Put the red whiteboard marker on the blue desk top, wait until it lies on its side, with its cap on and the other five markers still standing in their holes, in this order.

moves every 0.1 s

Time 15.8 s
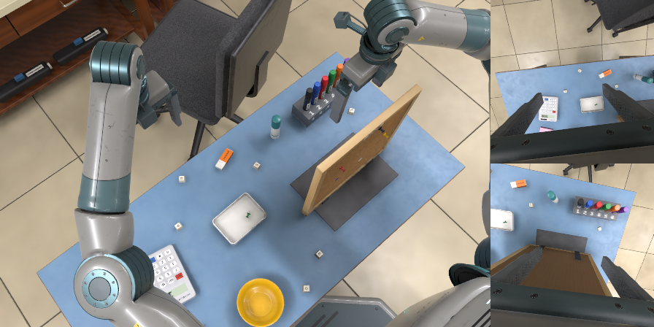C566 R560727387500600500575500567128e636697396 L449720358500600500574500567128e448687280

R500499498 L500499498
R499499501501504500500e499498500
R498499506502509500493e500491499
R496499511504515500500e501483498
R494499516505519500491e501476497
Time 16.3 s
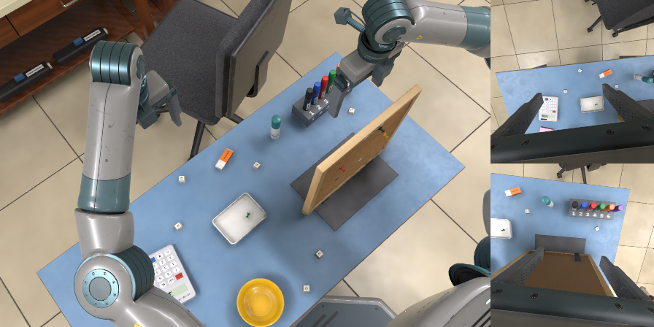C566 R559727389500600502582498558112e636694396 L449720358500600500574500567128e448687280

R493500519506522500500e499475497
R492500522506523500488e499473496
R492502523506523500500e496473496
R492503524507523500488e494478497
R492504525507523500500e490485499
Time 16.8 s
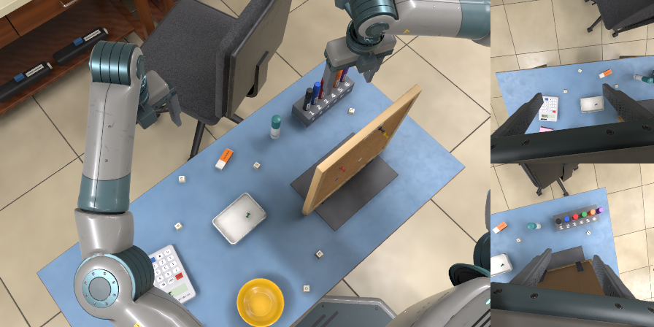C566 R556728399503599510596494527088e636683394 L449720358500600500574500567128e448687280

R492506525506523500487e487490500
R492508525506523500500e485493501
R492509525506523500489e483497502
R492510523507523500500e481500503
R493512522507523500490e482502503
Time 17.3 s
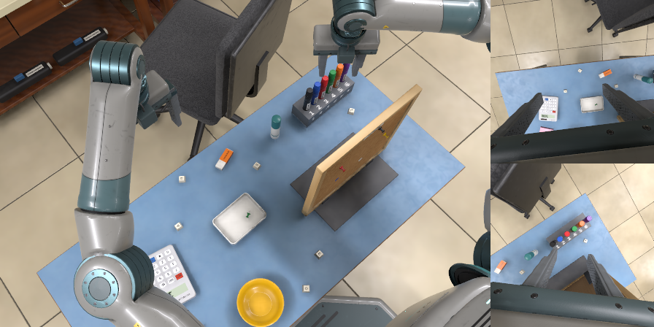C566 R552733410509598517599493492054e631680395 L449720358500600500574500567128e448687280

R493514521507523500500
R494515520506523500494
R494515518506523500500
R495515515506523499500
R496515513507523499500
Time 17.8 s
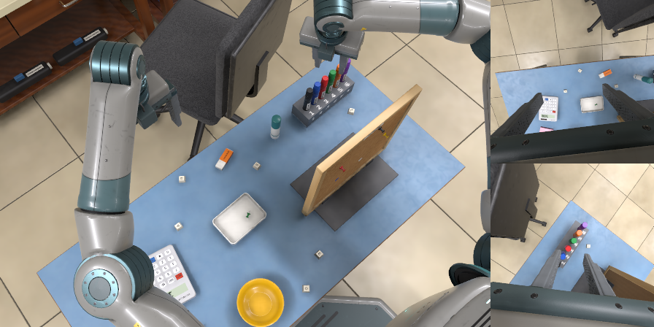C566 R550739418515597520592494462048e624682396 L449720358500600500574500567128e448687280

R497514510507523500500
R499512507507523500500
R500511503506523500497e486494499
R501507501506521499497e486490498
R501503500505518500500e487489498
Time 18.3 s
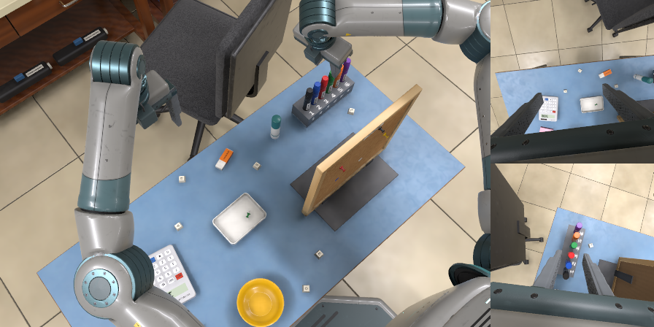C566 R549745422524594523572498431045e618681396 L449720358500600500574500567128e448687280

R501501499503513500500
R501500498502507500500
hold
hold
hold
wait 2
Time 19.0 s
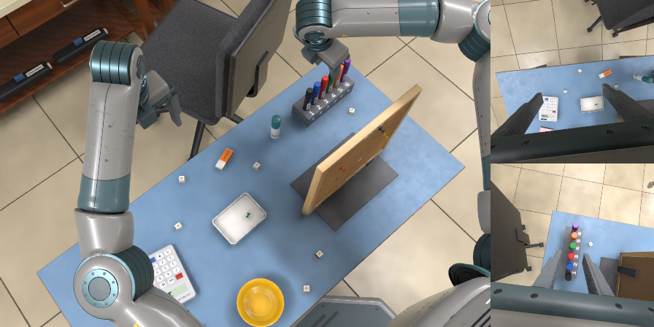C566 R550745421526594523566500425045e617680395 L449720358500600500574500567128e448687280

R500498498
R500497497
hold
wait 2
R500515499500500500496
R500531500
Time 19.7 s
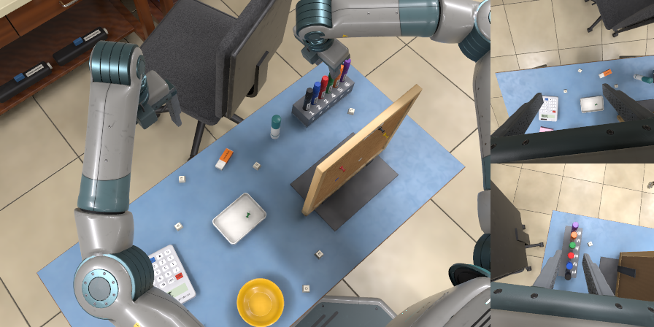C566 R550745421526594523566500425041e617680395 L449720358500600500574500567128e448687280

R500540500500500500496
R500537500
R500528499500500500496
R500520498
R500512498500500500496
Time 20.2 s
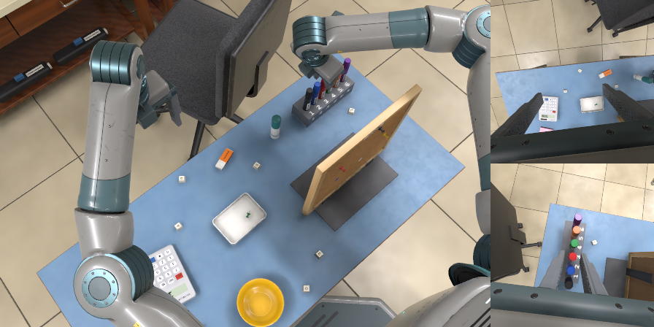C566 R550760421526594522566500425033e616687397 L449720358500600500574500567128e448687280

R500507498
R500503499500500500495
hold
hold
R500498498500500501496
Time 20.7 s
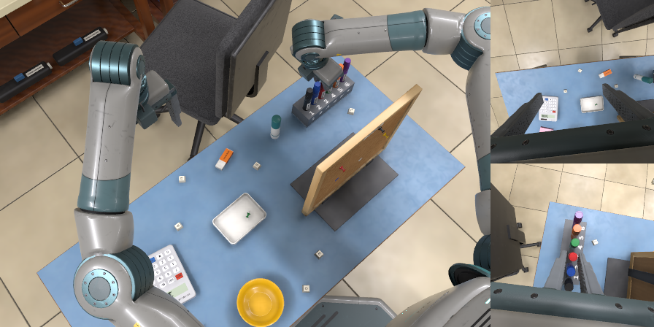C566 R550762422526594522566499425024e616688397 L449720358500600500574500567128e448687280

hold
R500498498500500500496
hold
R500499499501500500496
hold
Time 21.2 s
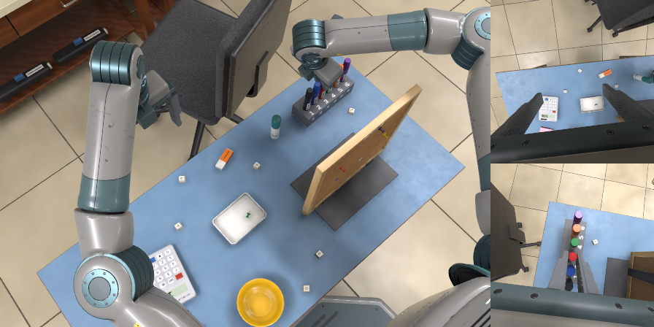C566 R550762421526594522566500425017e616688397 L449720358500600500574500567128e448687280

R500498499500500500496
R500492499
R500484498
R500470498
R500458498
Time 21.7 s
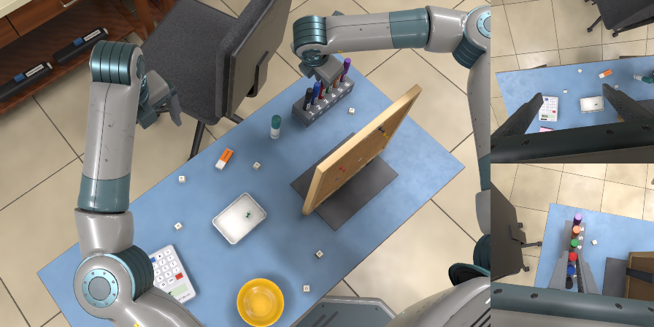C566 R550758421526594522566500425017e617686397 L449720358500600500574500567128e448687280

R500444499e497471494
R500437498e495460491
R500435498e494451487
R500440498e493454486
R500452499e494467489
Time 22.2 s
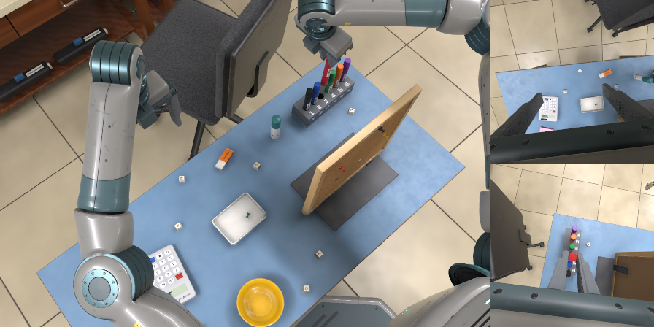C566 R550734421526594522566500425017e617670393 L449720358500600500574500567128e448687280

R500466499e494476491
R500481499e495486495
hold
hold
hold
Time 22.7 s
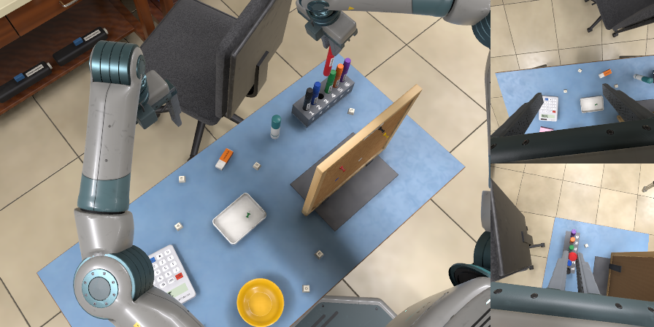C566 R550725422526594522566500425017e616663390 L449720358500600500574500567128e448687280

hold
R500499497498502505500
R500500496495503511500
R503500495491504516500
R507501494489504519500
R512501492489504521500
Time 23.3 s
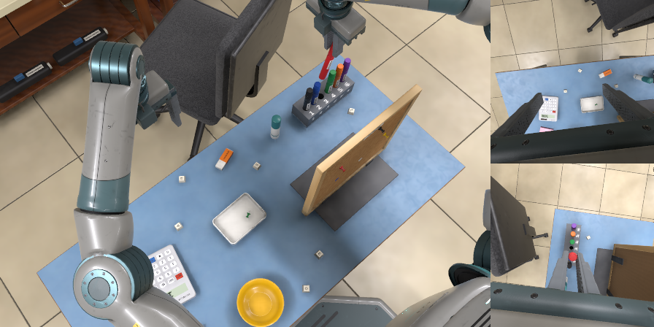C566 R550726420512598513563503422017e625667391 L449720358500600500574500567128e448687280

R516501491489505521500
R520501491488505521500
R522502491488505521500
R525504490488505521500
R527506490488505521500
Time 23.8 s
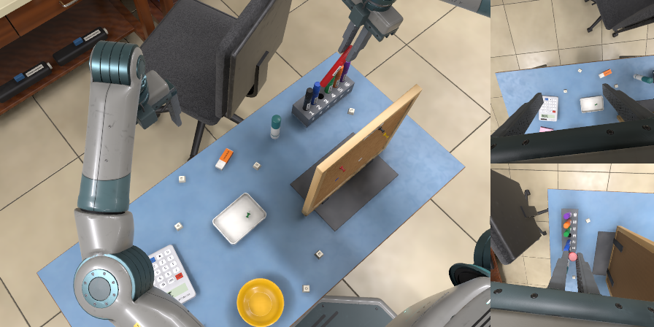C566 R559727417482598497555507417017e649678390 L449720358500600500574500567128e448687280

R530508490488505521500
R531510490488505521500
R531514490488505521500
R530518490489504522500
R529524491489504522500
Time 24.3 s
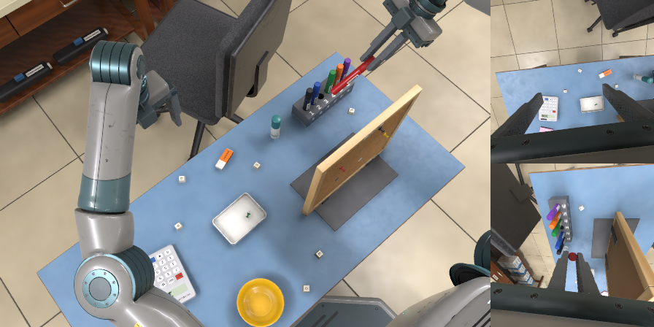C566 R571733414452586482547508412017e674693381 L449720358500600500574500567128e448687280

R528529491488505521500
R526534492488505521500
R524540492488505521500
R520548494489505521500
R516554494489505520500
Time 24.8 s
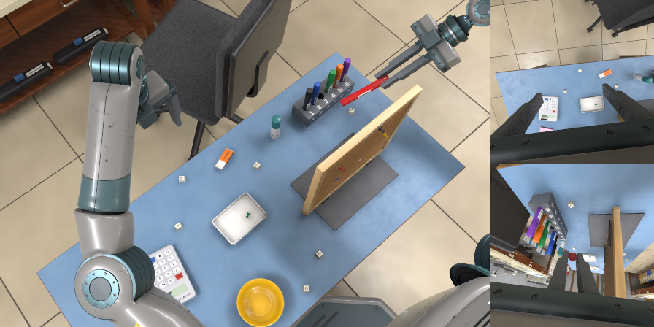C566 R582748411427563473539505408017e691704368 L449720358500600500574500567128e448687280

R512559496489505519500
R508561497490505518500
R504560499492504516500
R502557500494504513500
R500549500496503508500
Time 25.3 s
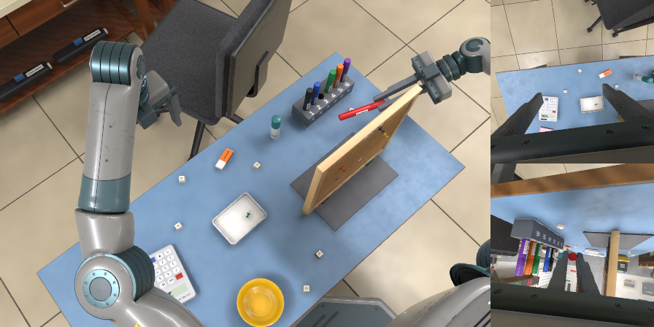C566 R585774410412538470532500405017e690708370 L449720358500600500574500567128e448687280

R500541499
R500530498
R500522498
R500515498
R499509499
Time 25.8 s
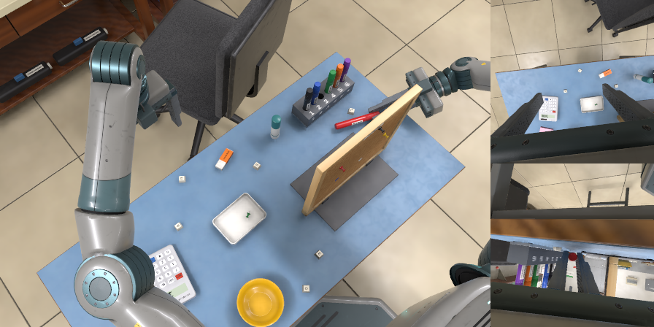C566 R586788410411534471531500405017e684711375 L449720358500600500574500567128e448687280

hold
R500501499
hold
hold
R500500499500500500521
hold
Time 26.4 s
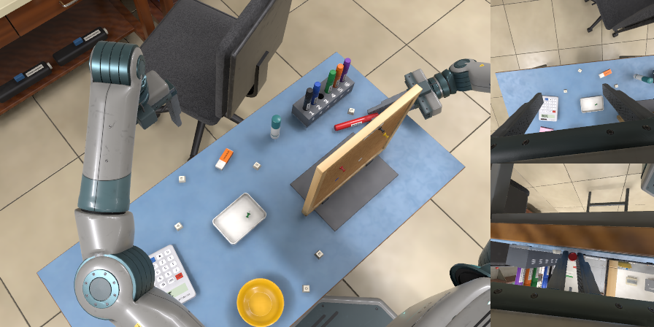C566 R586789410411534471531500405018e683712375 L449720358500600500574500567128e448687280

hold
hold
R499498500
R500491500
R501480501501500500508
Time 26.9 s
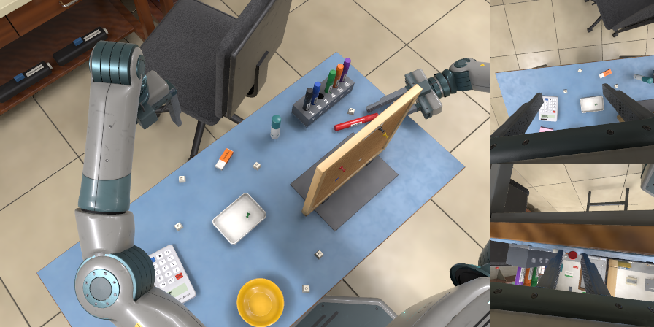C566 R586789410411534471531500405038e683712375 L449720358500600500574500567128e448687280

R504463500
R506449500500500500513
R507439500
R507435500500500500505
R506440500
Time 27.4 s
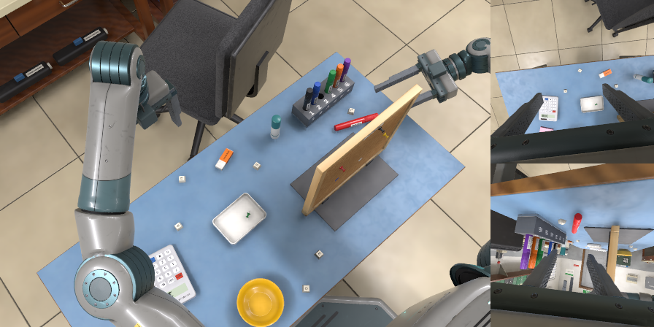C566 R588766411411534471530500405064e692707368 L449720358500600500574500567128e448687280

R505450500
R503467500
hold
hold
hold
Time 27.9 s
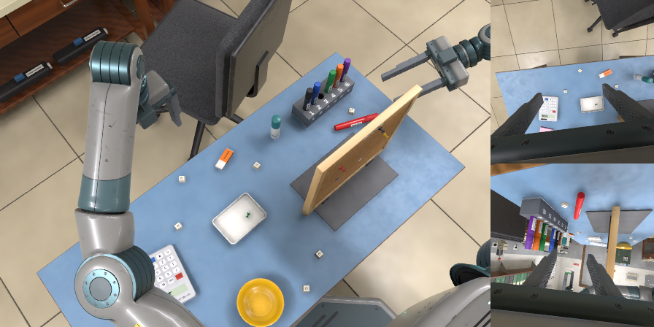C566 R589755412411534471531500405064e696706364 L449720358500600500574500567128e448687280

hold
hold
hold
hold
hold
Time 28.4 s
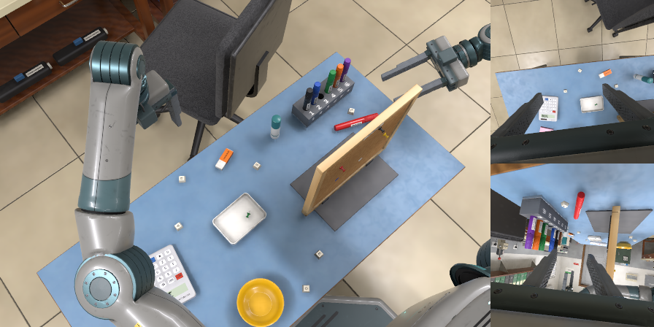C566 R589755412410534471531500405064e696706364 L449720358500600500574500567128e448687280

hold
hold
hold
hold
hold
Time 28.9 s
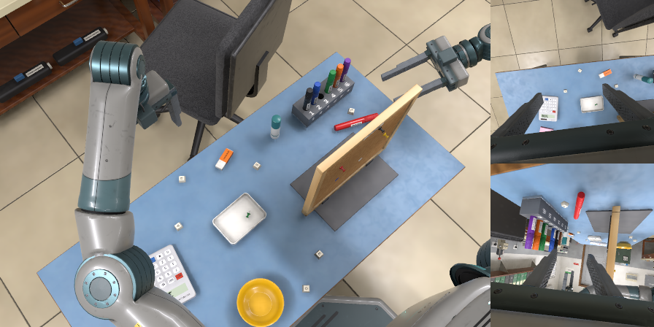C566 R589755412410534471531500405064e696706364 L449720358500600500574500567128e448687280

hold
hold
hold
hold
hold
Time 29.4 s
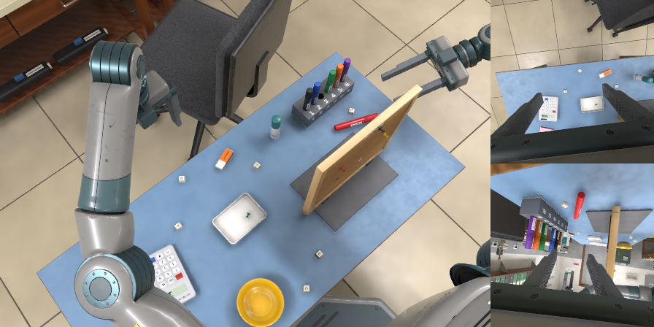C566 R589755412410534471531500405064e696706364 L449720358500600500574500567128e448687280

done
